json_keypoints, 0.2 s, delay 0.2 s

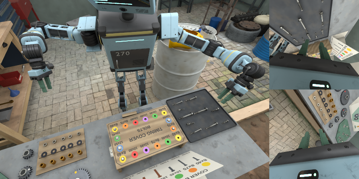R 344 -498 267, 43 0 -90, 89 -16 42, 33. L 477 508 186, 19 -49 -85, 93 -19 31, 36. Base. Camera 886 -35 838, -64 5 -77, 10 99 -2
{"right": {"points": [292.5, -498.3, 375.1, 320.1, -493.5, 255.4, 367.3, -502.0, 277.7]}, "left": {"points": [454.0, 565.9, 288.1, 502.8, 502.4, 194.4, 450.7, 513.0, 176.8]}, "base": [0.0, 0.0, 0.000]}

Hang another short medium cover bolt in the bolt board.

{"right": {"points": [292.6, -498.2, 375.1, 320.2, -493.5, 255.5, 367.4, -502.1, 277.7]}, "left": {"points": [430.7, 640.6, 228.3, 477.5, 576.6, 134.0, 422.2, 573.8, 125.1]}}
